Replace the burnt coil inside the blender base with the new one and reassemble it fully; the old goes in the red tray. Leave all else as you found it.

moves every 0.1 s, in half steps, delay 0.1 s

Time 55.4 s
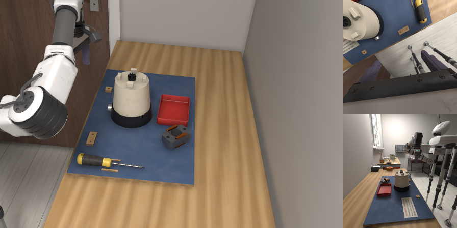C538 R441651480500600500471500404110e443623395

hold
R500494500
R500482500e500482500
R500466500e500464500
R499452502e500454500
R500448500e499454502
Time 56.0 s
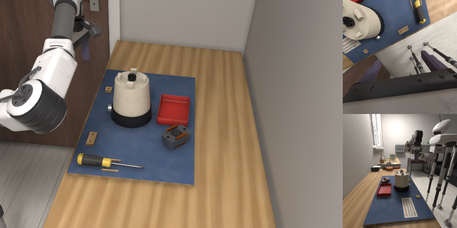C538 R441644480500600500471500404110e442616395

R500452500e499456502
R500458500e500458500
R500460500e500458500
R500468500e501462498
R500482500e502474496
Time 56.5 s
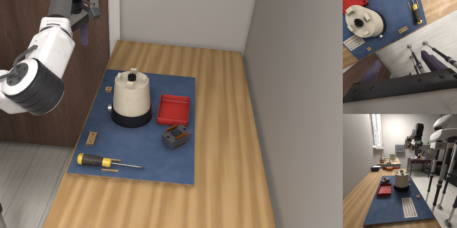C538 R441632480500600500471500404110e442605395

hold
hold
hold
hold
R495492468499498497500
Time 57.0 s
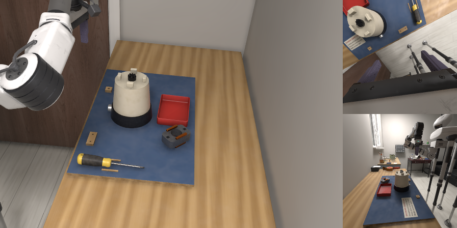C538 R441632480500600500471500404110e443604395

R492486432499494493500
R492480407500492491500e447490409
R489478398500490491500e436490404
R487478395499490490500e428494403
R487478395499490490500e418496405
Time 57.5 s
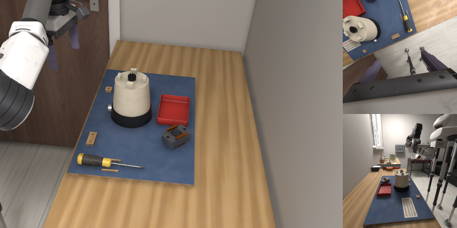C538 R439627457508600501478503403110e430603373

R488478393499492490500e402494408
R488478393499492490500e395498413
R488478393499490490500e379494420
R487478395499490490500e367494430
R487478395497492489500e360494444
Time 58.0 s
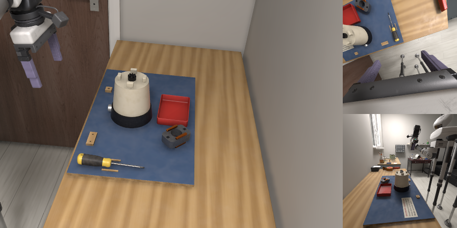C538 R436621429518598502487504401110e399602350

R489480396496492491500e360498455
R489482407498492492500e384506471
R491484424499494493500e413514480
R497490455e452508492
R500496484498498499500
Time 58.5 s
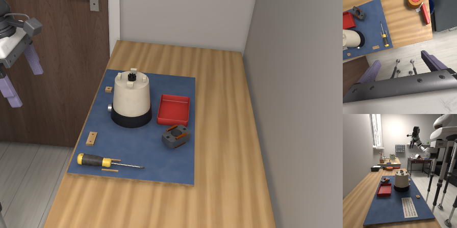C538 R433617407525597502493504400110e373604342

hold
hold
hold
B500502500
B499505499
B498509499
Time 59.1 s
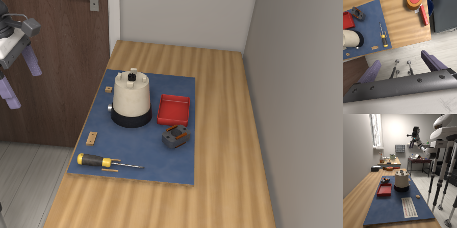C538 R433617407525597501494503400110e373604343

R499500502 B498513499
B497516499
B497519498
B496523497
B496526497
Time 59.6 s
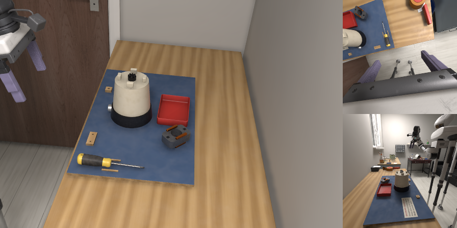C538 R434617415525597501493503400110e373604352

B495529497
B494532497
B494534496
B494536496
B494539496
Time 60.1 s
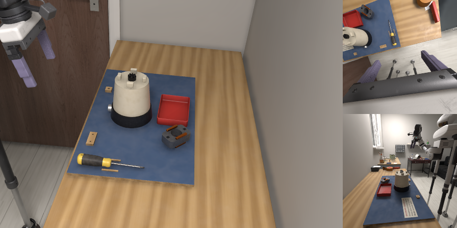C538 R436617430525597501492503400110e374604368

B493541496
B493542495
B493543495
B492544495
B492545495
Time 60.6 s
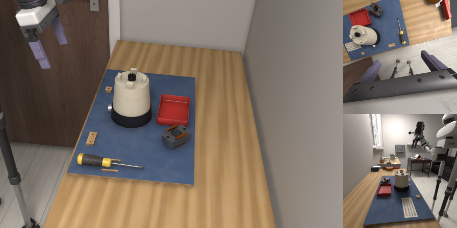C538 R439617450525597500490503401110e376604390

B492545495
B493545495
B493545496
B492545496
B492544495
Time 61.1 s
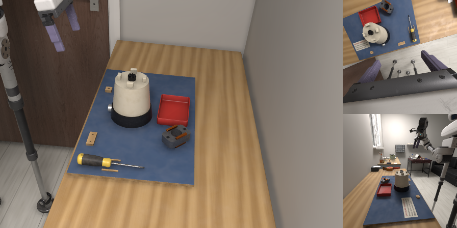C538 R443617472525597500488503401110e379604413

B493543495
B493541495
B493540496
B493538496
B494535496
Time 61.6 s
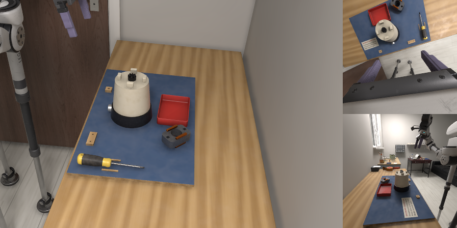C538 R446617493525597500486503401110e381604434

B495533497
B495530497
B495527497
B496524497
B497522498
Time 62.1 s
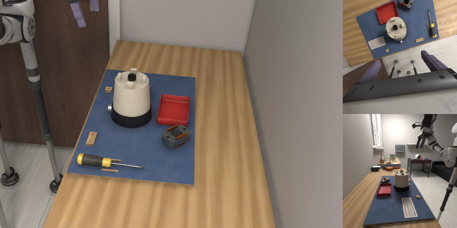C538 R449617508525597499485503401110e383604449

B497518498
B497514498
B498511499
B499507500
B499503500
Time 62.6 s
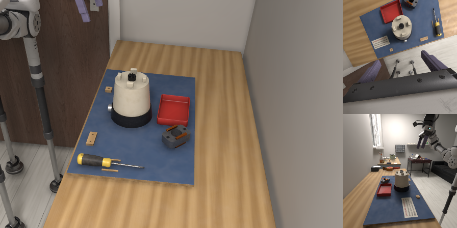C538 R450617515525597499485503401110e384604456

hold
hold
hold
hold
hold
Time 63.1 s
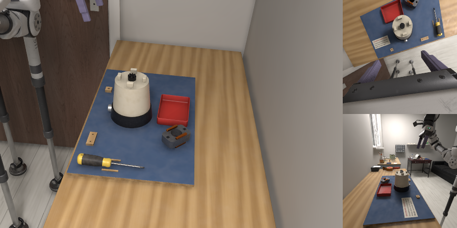C538 R450617515525597499485503401110e384604456

R515518494505520503500
R532538488510540508460
R545554481513558509460
R552560480515568510460e500476512
R554564480512574511460e509472512
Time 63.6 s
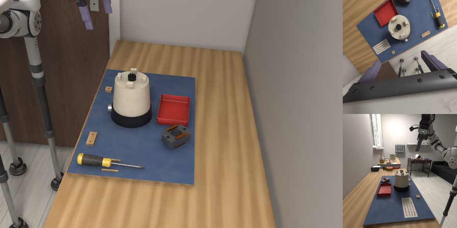C538 R457626513519598499454508412100e384601457

R555566478510574510460e536498501
R555568478510574510466e548512496
R555568478509574512500e556524494
R553566479505574512500e554516498
R551564482503572511500e554522498
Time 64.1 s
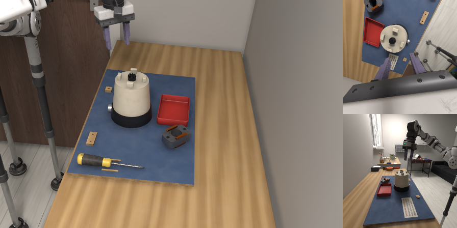C538 R472644507507600500408506462044e396603457

R543556485502562508500e548530496
R531546490501548507500e536524497
R515526494500526504500e516506500
R504508497500508500500
hold
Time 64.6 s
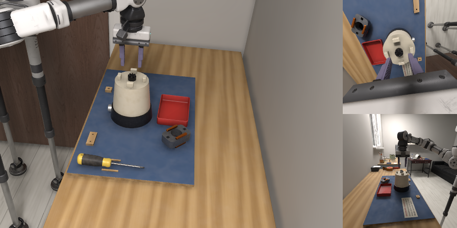C538 R480655504499600500400499504044e404607457

hold
R504524502500502500500
R505548503
R503560504
R500554500
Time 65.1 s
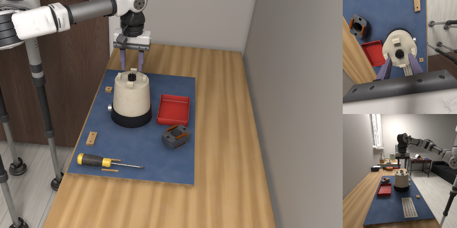C538 R481662504500600500400500505044e405610456

R500532500
hold
R500500500
R500500500500500500460
R500500500500500500460
R500500500500500500460
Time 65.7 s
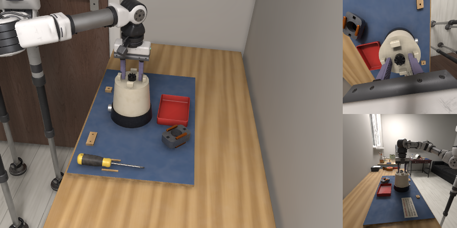C538 R481667505500600500400500505044e405612455

hold
R500500500500500500460
R500500500500500500472
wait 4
R500494500
R500486500
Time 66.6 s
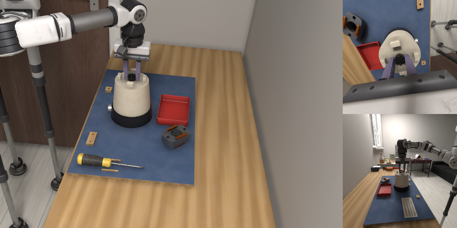C538 R481667505500600500400500505027e405612455

R500480500
R500470500
R500460500
R500462500
R500484500
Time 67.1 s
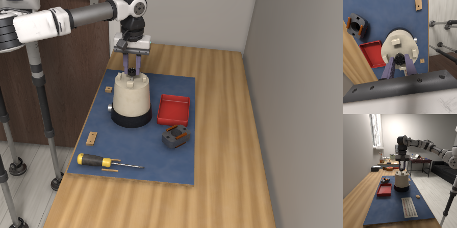C538 R481661504500600500400500505027e405609456

hold
hold
hold
R505480512
R511464529
R520470554
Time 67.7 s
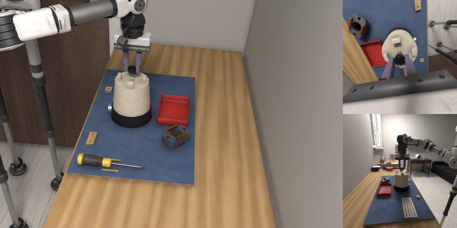C538 R482657506500600500400500505027e407607458

R529492575
R532522584e574514522
R531550581e577540517
R526574569e567546514
R521586557
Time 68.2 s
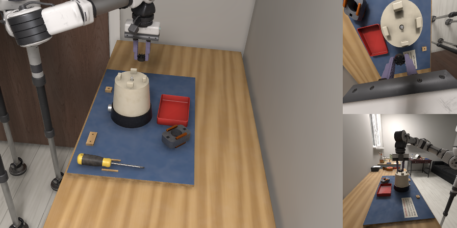C538 R489662526499600500400499505027e425611464

R515594543
R512598532
R508602523
R505604516
R503600511
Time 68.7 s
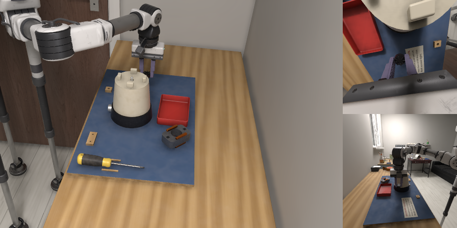C538 R492691536499600500400499505027e435623466

R502590505
R501566503
R500540500499500497513
R500518500
R500506500500500500500
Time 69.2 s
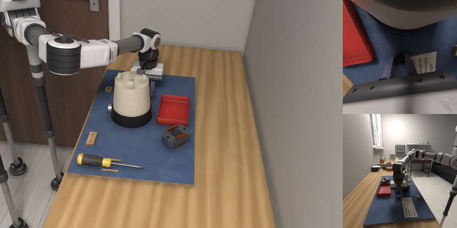C538 R493706537501600500400501505027e437630467

hold
hold
hold
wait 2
R500470500
R498438499
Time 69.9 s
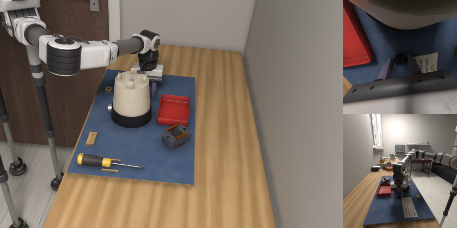C538 R493706537500600500400500505040e437629467

R497412496
R498398492500500500540
R496392486500500500540
R493392480500500500540
R490396469499500502540
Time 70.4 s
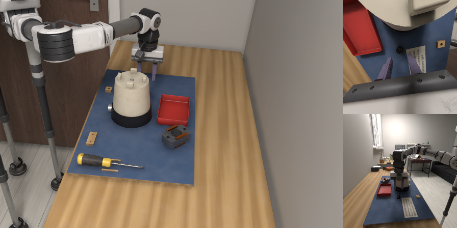C538 R492681534501600500400501505040e431616466

R485400457499500502540
R479412443502500501540
R473426428500500500534e437486474
R467452414
R466478408
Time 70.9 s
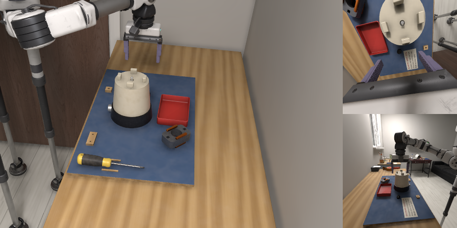C538 R486657520501600500400501505109e416609460

R470508422
R480524446
R490522472
hold
hold
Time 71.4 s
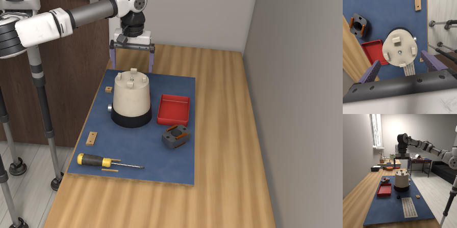C538 R481659504501600500400501505110e406613455

hold
R500516500
R500534500502500501500
R500540500
R499536497
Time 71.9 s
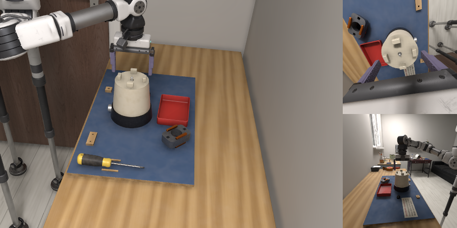C538 R481664505500600500400500505110e406616455

R498522499
hold
hold
R500498500500500500460
R500500500500500500460
R500500500500500500460
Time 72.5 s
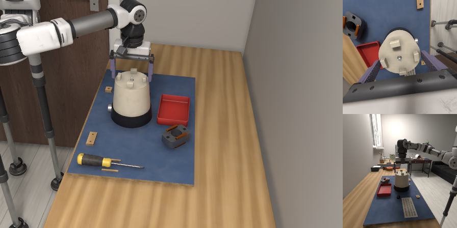C538 R481667504500600500400500505110e406617454

hold
R500500500500500500460
R500500500500500500490
R500500500500500500490
R500500500500500500490
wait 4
R500490500
R500480500
R500466500
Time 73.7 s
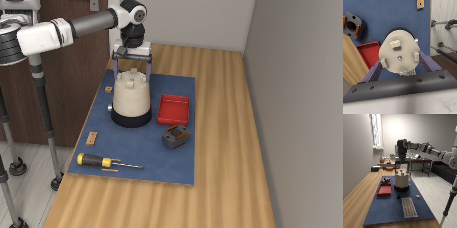C538 R481667504500600501400500505095e406616454

R499468502
R500480500
hold
R500498500
hold
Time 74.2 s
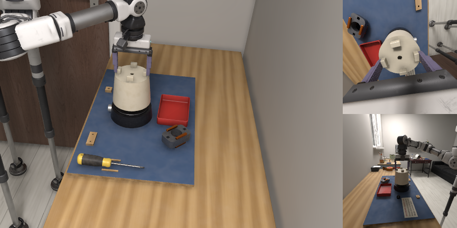C538 R481661504500600500400500505095e406614455

R500496500
R500472500
R500442500
R500420500
R500410500
R502406501
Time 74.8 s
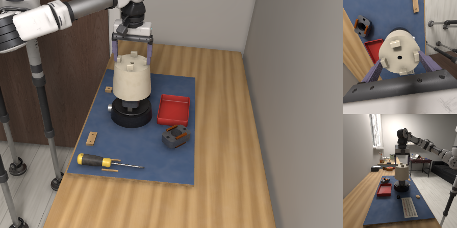C538 R481646504500600501400500505095e406607457

R503410504
R511428517
R522452530
R538484551
R550510566
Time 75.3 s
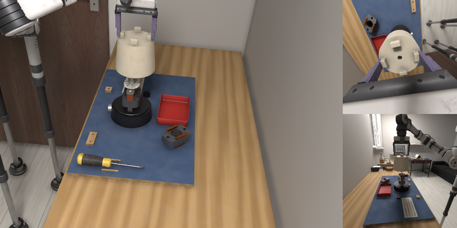C538 R486630511500600501400500505095e413599464

R556530576
R554542575
R554552573
R551558569
R550564566
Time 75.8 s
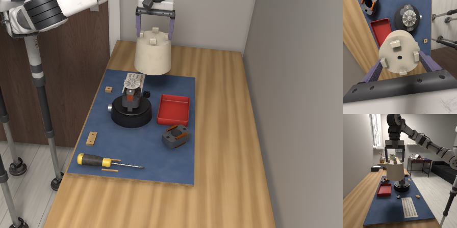C538 R500642531500600500400499505095e432601473

R549568565498500499500
R546570562
R543574558
R539580553
R535582549
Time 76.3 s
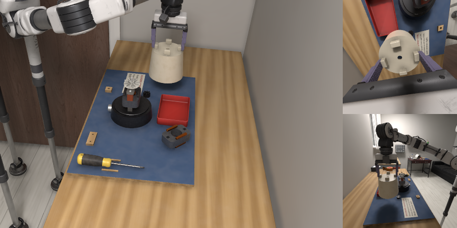C538 R512662547499600499400499505095e448608483

R527580538
R519574524
R508554511
R503534504501500498513
R500516500
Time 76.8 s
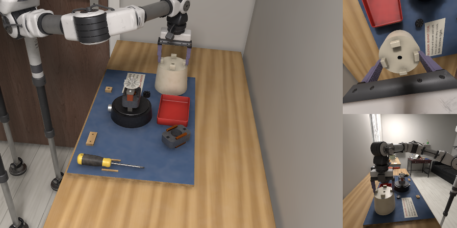C538 R516678553500600500400500505095e454617487

hold
hold
hold
hold
R500480500
R497462496
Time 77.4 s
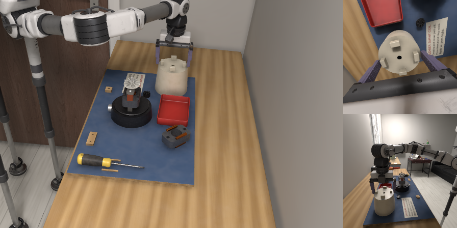C538 R516679553500600500400500505108e454616487

R486460483
R474468465500500500462
R456474439
R443478421
R435480410
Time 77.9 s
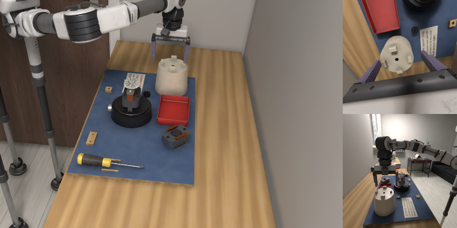C538 R509670543501600500400501505108e443611477

R434482409501500503500
R433486411
R433488411
R432490408
R434492412
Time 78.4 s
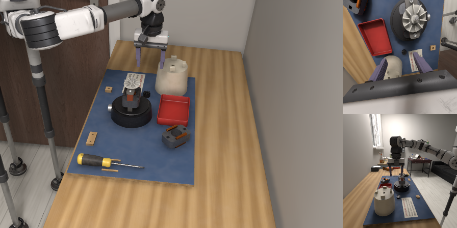C538 R491665519500600500400500505070e418611461

R446498427e420500472
R463502448
R480504473
R493502492
hold
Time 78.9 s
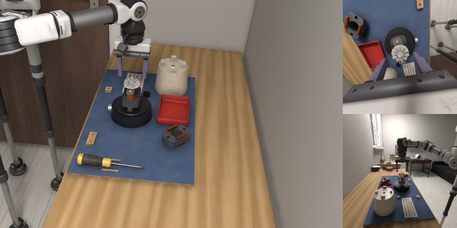C538 R481665504500600500400500505070e405611456

hold
R500514500
R500528500
R500536500
R501536498
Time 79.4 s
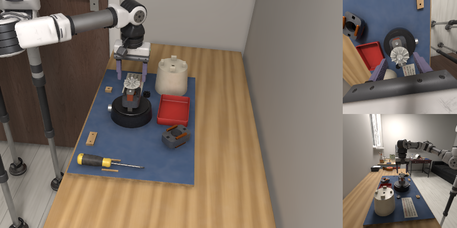C538 R481670504500600500400500505070e405613455

R500524500
hold
hold
R500498500500500500460
R500500500500502500460
R500500500500502500460
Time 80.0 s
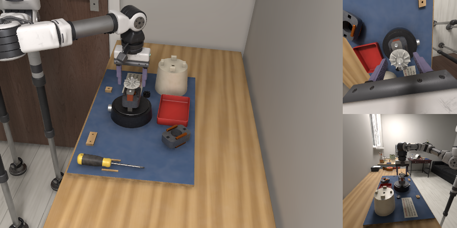C538 R481673504500600500400500506070e405615455

R500500500500500500500
R500500500500498500460
R500500500500500500490
R500500500500500500490
R500500500500500500490
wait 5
R500488500
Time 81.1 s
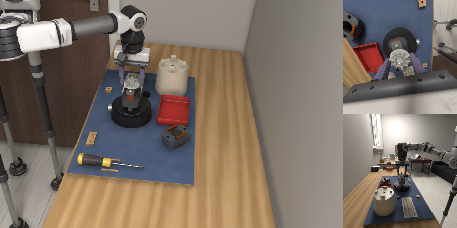C538 R481673504500600500400500506052e405615455

R500472500
R501450498
R502436496
R505448478
R510470457
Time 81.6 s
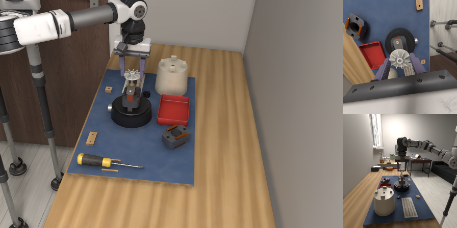C538 R482661501500600500400500506052e404610456

R519506433
R524536415
R523558408
R522570414
R519580424
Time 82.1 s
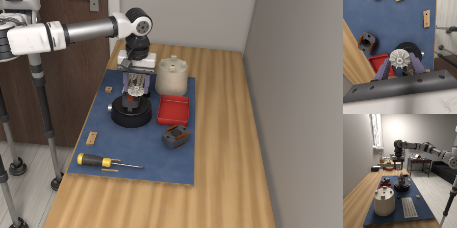C538 R488673480500600501400500506052e402618453

R517588432
R516596442
R513600455
R507598470
R505590482
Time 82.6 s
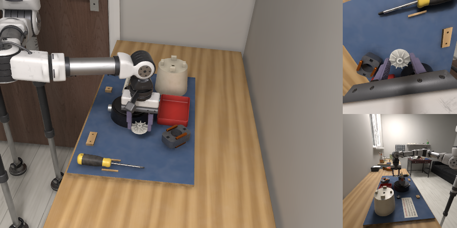C538 R491696468500600501400500506052e403631451

R502566492
R501542498500500500514
R500518500
R500506500
hold
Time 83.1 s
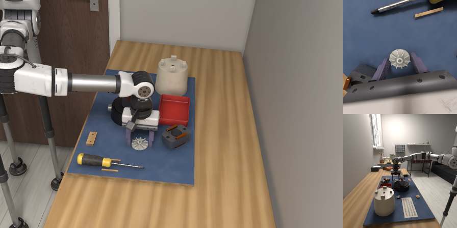C538 R492706467500600500400500506066e403636451

hold
hold
R500486500
R498468499498504499500
R496456491500528488500
R493458487501550478500
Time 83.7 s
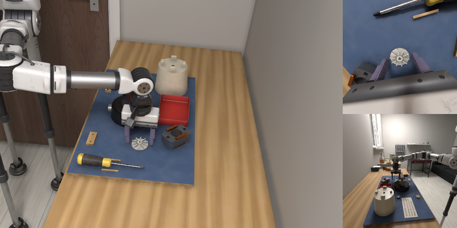C538 R492701466504600500401504514066e400634450

R495474488502540483500e456526492
hold
R500502500500502500500
R500502500
hold
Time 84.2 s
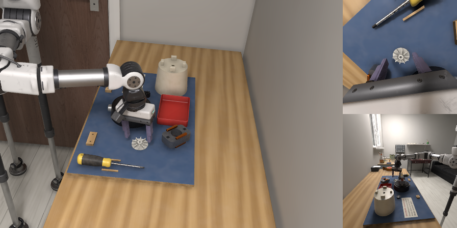C538 R491698465511599499406511531066e395637449

hold
R496494495503510495489
R487478482506536481500
R479466468509558466500e420634504
R471462461515568460500e425724529
